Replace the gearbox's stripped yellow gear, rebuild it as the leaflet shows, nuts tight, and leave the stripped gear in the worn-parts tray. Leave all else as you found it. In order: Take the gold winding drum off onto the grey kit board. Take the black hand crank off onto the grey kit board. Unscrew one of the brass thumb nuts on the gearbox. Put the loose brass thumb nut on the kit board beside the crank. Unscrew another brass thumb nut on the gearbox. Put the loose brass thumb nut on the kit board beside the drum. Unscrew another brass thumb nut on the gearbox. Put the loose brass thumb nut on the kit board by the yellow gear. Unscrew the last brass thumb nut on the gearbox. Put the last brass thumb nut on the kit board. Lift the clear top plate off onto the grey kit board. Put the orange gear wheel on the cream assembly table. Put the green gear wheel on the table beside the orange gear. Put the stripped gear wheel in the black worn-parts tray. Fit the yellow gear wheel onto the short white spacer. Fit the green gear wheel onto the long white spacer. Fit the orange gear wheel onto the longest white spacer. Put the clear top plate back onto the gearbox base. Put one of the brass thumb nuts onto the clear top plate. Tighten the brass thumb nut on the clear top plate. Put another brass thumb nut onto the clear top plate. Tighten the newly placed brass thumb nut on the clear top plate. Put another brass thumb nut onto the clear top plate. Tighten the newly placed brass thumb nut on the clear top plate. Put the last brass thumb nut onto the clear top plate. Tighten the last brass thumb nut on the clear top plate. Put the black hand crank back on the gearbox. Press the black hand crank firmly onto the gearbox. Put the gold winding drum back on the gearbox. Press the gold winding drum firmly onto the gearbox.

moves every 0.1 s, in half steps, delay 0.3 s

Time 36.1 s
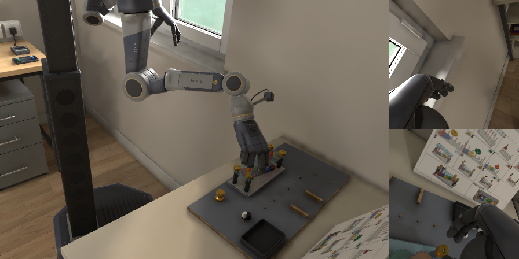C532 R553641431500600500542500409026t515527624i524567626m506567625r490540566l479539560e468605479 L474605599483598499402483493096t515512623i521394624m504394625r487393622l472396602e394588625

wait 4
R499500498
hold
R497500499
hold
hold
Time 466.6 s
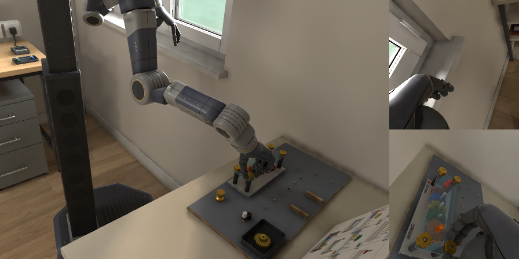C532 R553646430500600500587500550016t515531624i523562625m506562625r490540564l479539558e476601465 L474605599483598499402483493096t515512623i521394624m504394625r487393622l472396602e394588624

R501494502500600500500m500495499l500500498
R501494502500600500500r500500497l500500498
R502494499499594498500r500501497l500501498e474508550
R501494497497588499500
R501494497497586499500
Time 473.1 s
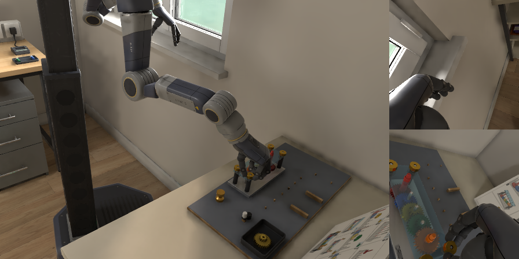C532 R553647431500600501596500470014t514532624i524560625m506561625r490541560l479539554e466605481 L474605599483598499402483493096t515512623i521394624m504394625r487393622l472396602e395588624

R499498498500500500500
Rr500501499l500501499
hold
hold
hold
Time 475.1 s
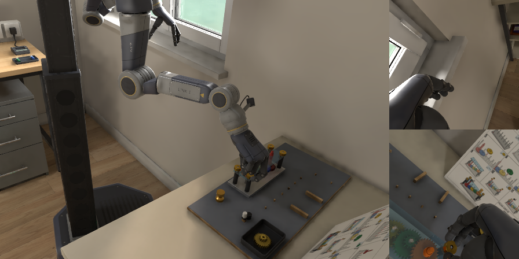C532 R553647431501600500576500435014t514531624i524560625m506561625r490543556l478541551e464605484 L474605599483598499402483493096t515512623i521394624m504394625r487393622l472396602e394588624

R498498501500532500500
R498498501500536500500
R498496501500534500500
R498496501500522500500
hold
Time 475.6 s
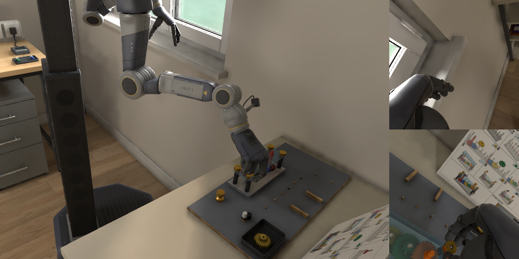C532 R553647431500600500562500422014t515532624i524560625m506561625r490543556l478542551e465605483 L474605599483598499402483493096t515512623i521394624m504394625r487393622l472396602e394588624

hold
Rt503511497i499494498m500494498
R497498499500492500500t501504499i499498499m500498499
R499496498500464500500t500499500i500501500m500501500
R499496498500434500500t500498500i500502500m500502500
R499496498500420500500t500497500i500503500m500504500
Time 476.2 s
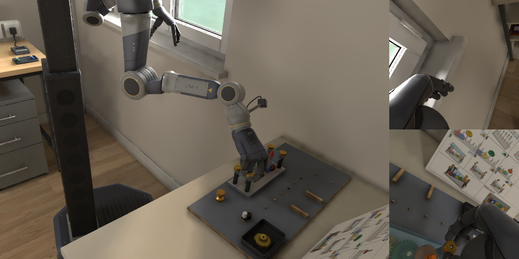C532 R553647431500600500556500417014t515531624i524560625m506561625r490543556l478542551e466605483 L474605599483598499402483493096t515512623i521394624m504394625r487393622l472396602e394588624

R499496498500418500500i500503500e506500481
R499498498500416500500
R496500499500410500500
R496500501502404499500i500502500r500499502l500499501
R496500499502402499500
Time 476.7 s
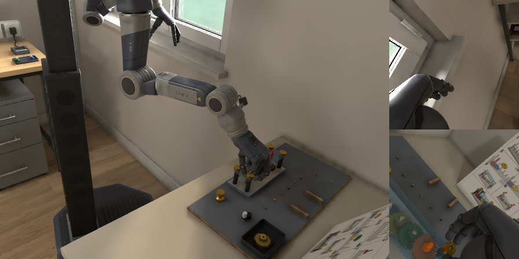C532 R553646430500600500595500468022t515527624i524564625m506565625r490543556l478542551e467605480 L474605599483598499402483492096t515512623i521394624m504394625r487393622l472396602e395588624

R496500499500414500500t500505500i500495500m500496500r500497510l501497509
R496502501500452500500i500495500
Rt500505500m500496500
Rt500503499i499500499m500500499l500500501
Rt501509497i499497498m500498498r500501498l500500498
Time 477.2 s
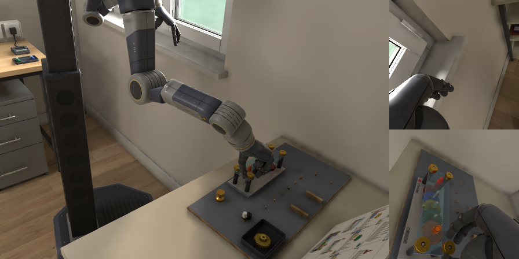C532 R553646430500600500588500548019t515529624i524563626m506563625r490540562l478539556e476601466 L474605599483598499402483493096t515512623i521394624m504394625r487393622l472396602e395588624

Rt502515495i499494498m500494497r500500497l501500497
R500498500500512500500t503516495i499493498r500500497
R500498500500542500500m499493497r500500497l501501497
R498496501500570500500m499494498r500500497
R498496501500582500500r500500497l500500498
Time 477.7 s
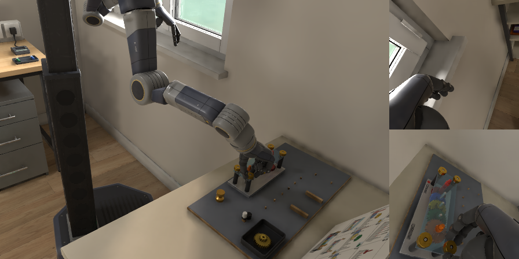C532 R553647430500600500588500548015t514532624i524561625m506562624r490540564l479539557e476601466 L474605599483598499402483493096t515512623i521394624m504394625r487393622l472396602e395588624

R500496500499584498500r500500497l500500498
R499498498499582498500t504513496l500500498
R499500498499570498500t505515495r500501497l500501498
R499500498499540498500m500493497l500501498
R499498498500514500500
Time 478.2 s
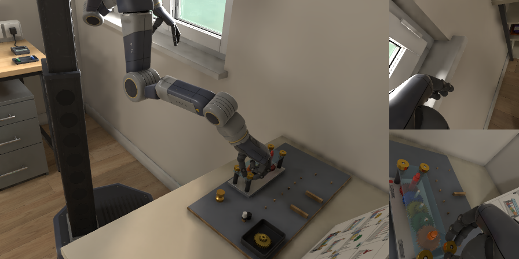C532 R553646431500600501598500482014t513532624i524560625m506562625r490540559l479540554e466605481 L474605599483598499402483492096t515512623i521394624m504394625r487393622l472396602e395588624

Rr499501499l500501499
hold
R500498500500504500500t507515495i498494498r499501499l500501499
R500498500500518500500
R500500500500530500500
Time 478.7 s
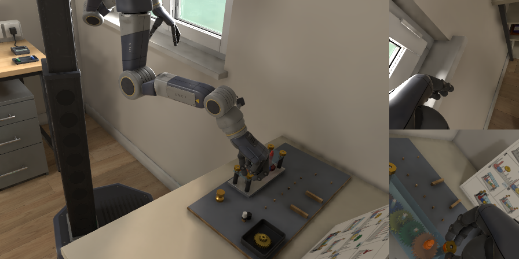C532 R553646431500600500591500458013t512532623i524560625m506561624r490541557l478541552e465605482 L474605599483598499402483493096t515512623i521394624m504394625r487393622l472396602e395588624

R497500499500536500500t508515495r500501499
R497498499500534500500
hold
R500500500500506500500t509515496i499492498
hold
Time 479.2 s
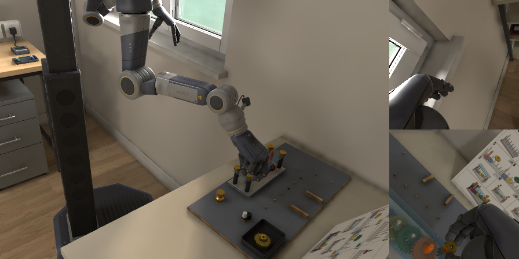C532 R553646431500600500579500439014t512532623i524561625m506561624r490542556l478542551e464605483 L474605599483598499402483493096t515512623i521394624m504394625r487393622l472396602e395588624

hold
R501500502500514500500
R501500502500530500500t510516495i498492497m500496498
R501500502500536500500
R500500500501534502500
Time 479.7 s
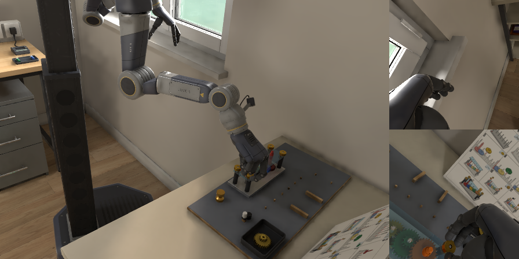C532 R553646430500600500574500433013t512532624i524561625m506560624r490543556l478542551e464605483 L474605599483598499402483493096t515512623i521394624m504394625r487393622l472396602e395588624

R498500501501520502500t505516495m500494498
R497500499500508500500
Rt498512496i499495498
Rt498513495m500493497
Rt498510497i499496499m500494498
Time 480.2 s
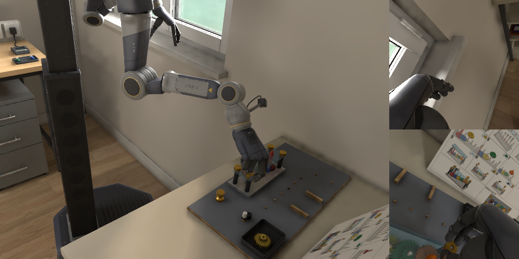C532 R553646431500600500555500417012t520533624i524559624m506562624r490543556l478542551e466605483 L474606599483598498402483492096t515512623i521394624m504394625r487393622l472396602e395588624

Rt500503499i500498499m500498499
Rt501499500i500501500m500501500
Rt501498500i500502500m500502500
Rt500498500i500503500m500503500
hold
R497498499t500499500m500501500
R498484501
R497470499500496500500t499496500i500504500m500503500r500500501l500500501
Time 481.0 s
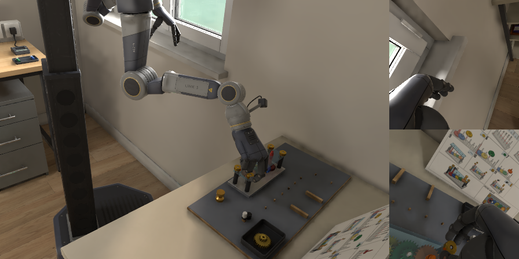C532 R553646431500600500555500416018t520530624i524562624m506564624r490543556l478542551e466605483 L474605599483598499402483493096t515512623i521394624m504394625r487393622l472396602e395588624

R497464491500480500500t497490501i500510501m500508501r500500503l500498504
R496468478500464500500t496491501i500510501m500508501r500497505l500499503
R493480464500452500500t496493500r500498506l500499504
R492492456500444500500m500503500r500499503e509498478
R491498452500438500500r500500502l501498504e515494465
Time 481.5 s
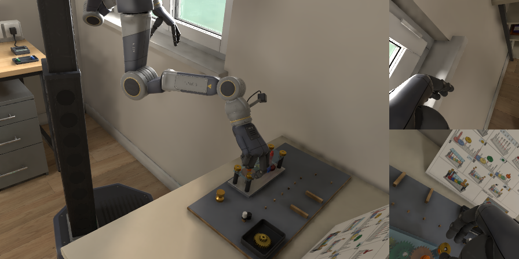C532 R553640429500600500563500422031t519524624i524569625m506570625r490542558l478541553e467605482 L474605599483598499402483493096t515512623i521394624m504394625r487393622l472396602e395588624

R490500450500434500500i500501500r500500502
R491502452500430500500l501499503
R492504454502426499500r500500502
R492510456501426497500r500500502
R492520460499430498500r500500502
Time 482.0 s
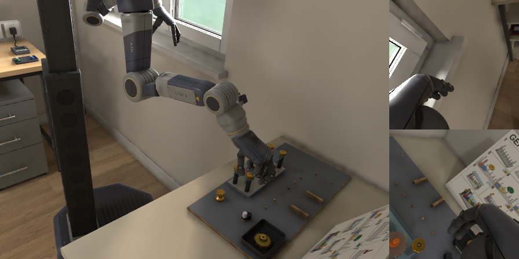C532 R551639417499600500595501469040t516519624i524574625m506574625r490540563l478539558e472603472 L474605599483598499402483493096t515512623i521394624m504394625r487393622l472396602e394588624

R493530470499434498500
R494536479500438500500
R496540489498442501500
R496540495497450499500
R497528499500466500500
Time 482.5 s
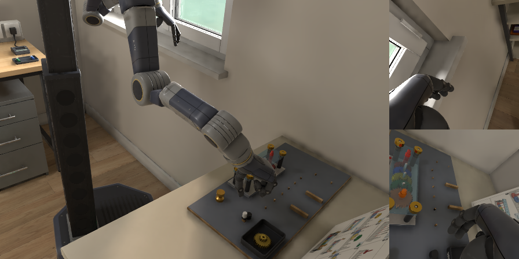C532 R550645407500600501594500535040t516519624i524574625m506574625r490540566l479539559e481594452 L474605599483598499402483492096t515512623i521394624m504394625r487393622l472396602e394588624

R496514501500484500500
hold
hold
R498498501
R498500501
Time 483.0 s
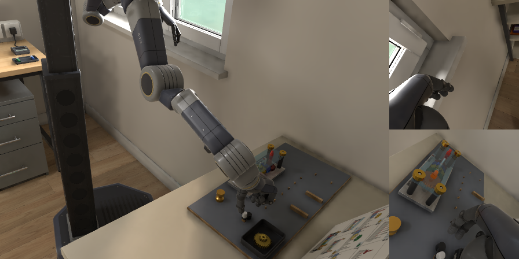C532 R549653405500600500577500563040t516519624i524574625m506574625r490540566l479539559e486587444 L475605599483598499402483493096t515512623i521394624m504394625r487393622l472396602e394588624

R498504501
R500524500
R500542500
R499538498
R497524499
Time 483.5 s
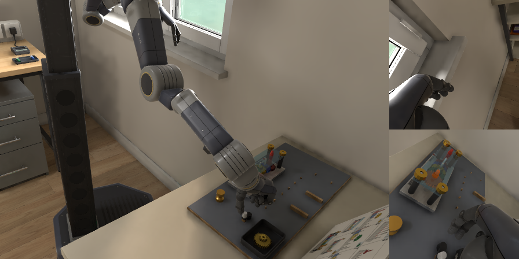C532 R549654405500600500578500563040t516519624i524574625m506574625r490540566l479539559e487586444 L474605599483598499402483493096t515512623i521394624m504394625r487393622l472396602e394588624

R497510499499498498500
R498502501
R498498501500500500500
Rt499504500i500496500m500496500
Ri500495500m500495500
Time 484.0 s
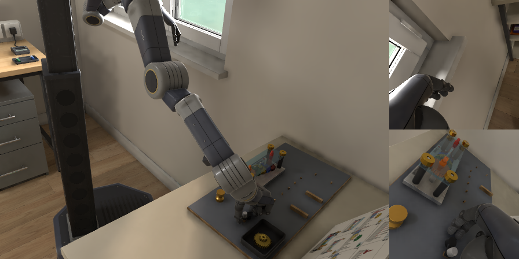C532 R550662405500600500577500564040t516519624i524574625m506574625r490540566l479539559e489583441 L474605599483598499402483492096t515512623i521394624m504394625r487393622l472396602e394588624

Rt500504500i500495500m500495500
Rt500504500i500495500m500495500
Ri500495500m500495500
Rt500503500i500495500m500495500
Rt500504500i499500500m500495500
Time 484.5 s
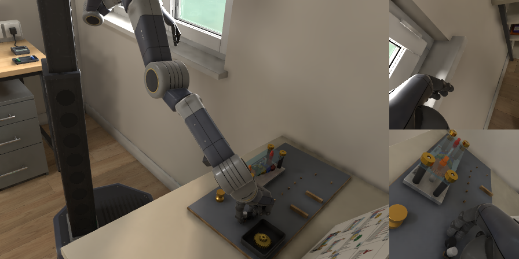C532 R550662405500600500577500564031t515523624i524569625m506569625r490540566l479539559e489583441 L474605599483598499402483493096t515512623i521394624m504394625r487393622l472396602e394588624

Ri499497499m500499499
Rt501511497i499493498m500496498r500500498l500501498
Rt501513496i499491497m500495497r500500497l501500497
R498496501i499492498m500494498l501501497
R498482501t501513497i498491498m500493498r500500497l501501498
R498462501r500500497l501500498
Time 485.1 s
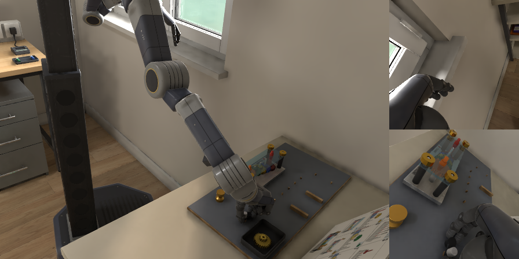C532 R550662405500600500577500564024t515527624i524566625m506566625r490540565l478539558e489583441 L474605599483598499402483492096t515512623i521394624m504394625r487393622l472396602e394588624

R497440503l500500498
R501422508500498500500i499492498r500500497l500500498
R510416526500496500500t501515497l500500498
R519422551500496500500t502517495i499491497m500493497r500501497l500501498
R529448574500496500500t502519495i498490497m500492497l500501498
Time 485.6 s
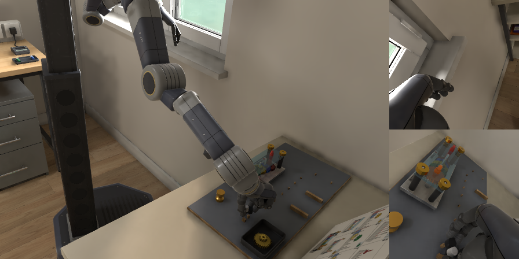C532 R550652405500600500577500564023t515526624i524565626m506564625r490540561l479540554e486587445 L474605599483598499402483493096t515512623i521394624m504394625r487393622l472396602e394588624

R537476591503496501500t502519494i498489497m500491497
R540492598503496501500r500501499l500501499e499522537
R540498598500494500500t501513497i499492498m500494498r500501499l500501499
R539498596t501513496m500493497
R541498596501496497500t501512497r499501499
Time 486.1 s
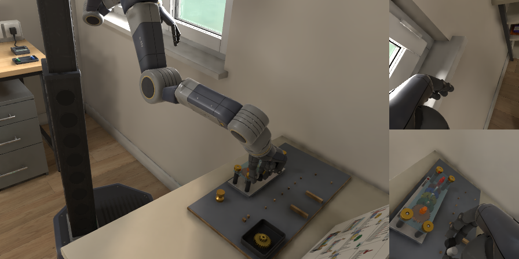C532 R558638423500600500575500567023t515527624i524565625m506565625r490541557l478541552e485594455 L474605599483598499402483492096t515512623i521394624m504394625r487393622l472396602e395588624

R539500596502496499500i498492498m500494498
R537500591500496500500t502513497r500501499
R528506571
R517512547502498499500
R508514523
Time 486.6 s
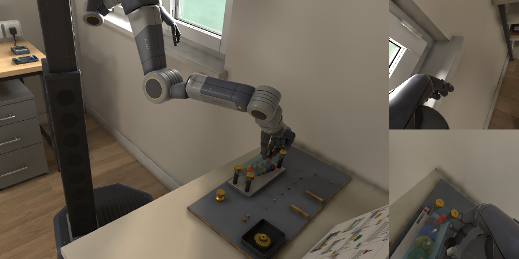C532 R570638450499600500572501570023t515527624i525565626m506564625r490542556l478542551e487597464 L474605599483598499402483492096t515512623i521394624m504394625r487393622l472396602e395588624

R502512506
R497506499
hold
hold
hold
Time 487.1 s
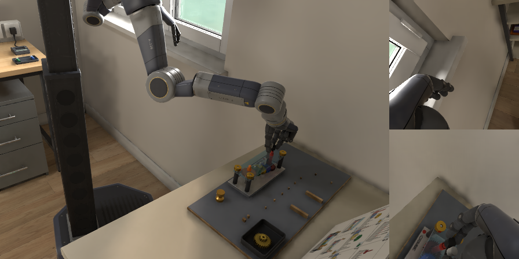C532 R574641459499600500571500571023t515527624i524565626m506564625r490543556l478542551e487597465 L474605599483598499402483493096t515512623i521394624m504394625r487393622l472396602e394588624

R498500501
R498502501
R498504501
R498506501
R498506501
R498504501
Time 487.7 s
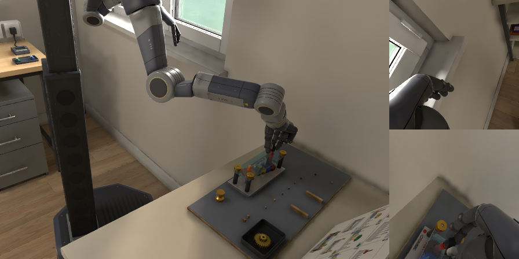C532 R574642459500600500571500571023t515527624i524565626m506564625r490543556l478542551e487598466 L474605599483598499402483493096t515512623i521394624m504394625r487393622l472396602e395588624

R497502499
hold
hold
R498498501
hold
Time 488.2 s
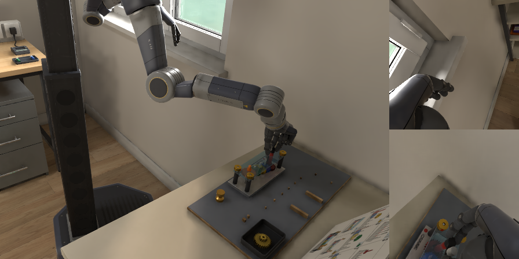C532 R574643459500600500571500571023t515527624i524565626m506564625r490543556l478542551e487598466 L474605599483598499402483493096t515512623i521394624m504394625r487393622l472396602e395588624

R498502501
R498504501t500510497i499494498m500495498
Rt500503499i500498499m500498499
Rt500499500i500501500m500501500
Rt500498500i500503500m500503500
Rt500497500i500504500m500504500
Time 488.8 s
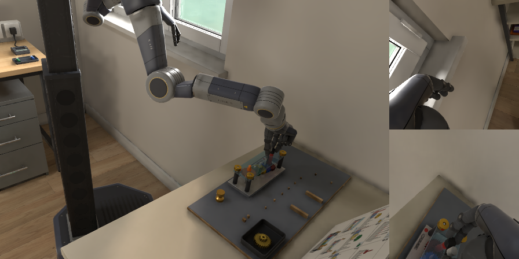C532 R574644459500600500571500571024t515526624i525565625m506564625r490543556l478542551e487598466 L474605599483598499402483493096t515512623i521394624m504394625r487393622l472396602e395588624

Rt500496500i500504500m500504500
Rt500494500i499507500m500508500r500500503l500498504
Rt500497500i499505500m500506500r500499503l500499503
Rr500498507l501498506
Rr500499503l500500503
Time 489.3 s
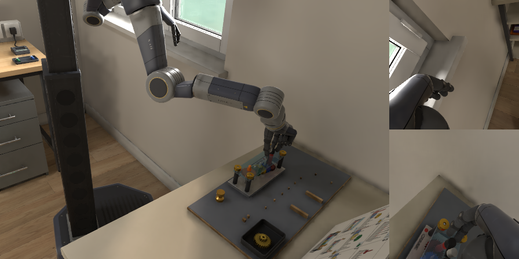C532 R574644459500600500571500571035t515521624i525571626m506570625r490543556l478541551e487598466 L474605599483598499402483493096t515512623i521394624m504394625r487393622l472396602e395588624

R497496499l500500503
R497484499r500500502l500500502
R497470499
R498456501
R498452501r500500502l501500501
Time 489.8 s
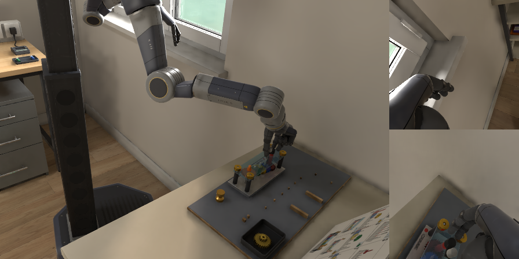C532 R574642459500600500571500571040t515520624i524575625m506574625r490541562l478540557e487598466 L474605599483598499402483493096t515512623i521394624m504394625r487393622l472396602e395588624

R497470499
R497490499r500500502
Rl500499501
Rr500499501
hold
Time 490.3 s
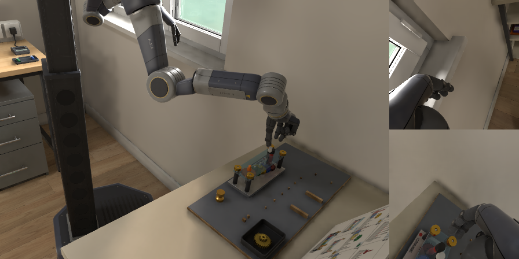C532 R574634459500600500571500571040t515520624i524575625m506574625r490541565l479540559e488597465 L474605599483598499402483493096t515512623i521394624m504394625r487393622l472396602e395588624

R498498501t515505501i501511500m500505501r500499501
Rt541526493i502532496m500521503r500498514l500500504
Rt552547477i502554483m499555495r496524547l496508530
Rt537563461i501551477m498568479r493575549l486543544
Rt502563454i501536477m498552475r492605514l479576524
Rt485542469m499525481l484574496
Rt490517487i500505496m499504496r500527486l494538487
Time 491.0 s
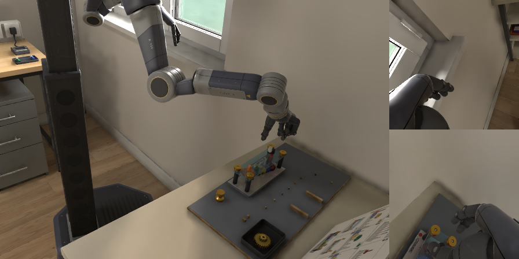C532 R574634459500600500571500571049t563551612i526617617m506613627r489546600l480541579e488597465 L474605599483598499402483493096t515512623i521394624m504394625r487393622l472396602e395588624

Rt496501501i496490509m499491508r501501498l499512491
Rt499485510i490460526m499456521r501474514l500495503
Rt488471513i491429527m500412504r503433510l507461514
Rt476459507i496423512m502408466r506409477l516427495
Rt468456495i499450501m503441450r506430452l516432469
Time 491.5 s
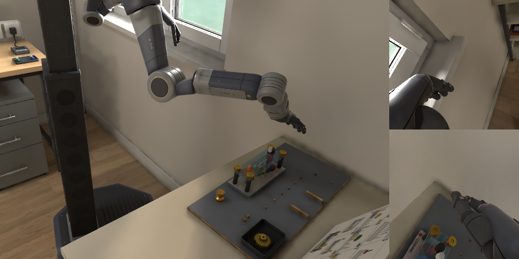C532 R574634459500600500571500571024t559600577i524635607m504644611r483636606l458618590e488597465 L474605599483598499402483493096t515512623i521394624m504394625r487393622l472396602e395588624

Rt475469493m502481463r504470453l506460460
Rt488485496l505491472
Rt495495498i500498500m500499496r500500492l504500489
R498500501501500497500t498498498i501496499r500500497
R502508499516500490500i501495499
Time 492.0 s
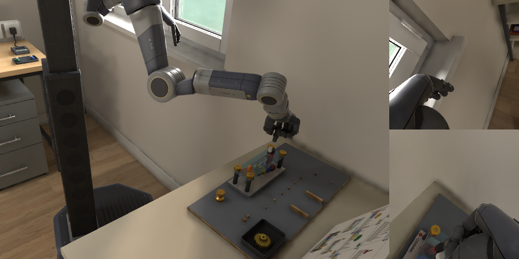C532 R574634459500600500571500571000t524548582i516553626m506544576r490540571l476538567e488597465 L474605599483598499402483493096t515512623i521394624m504394625r487393622l472396602e395588624

R503516497532500482500l500500499
R501520497539500477500
R502520499537500478500
R502512499523500487500
hold
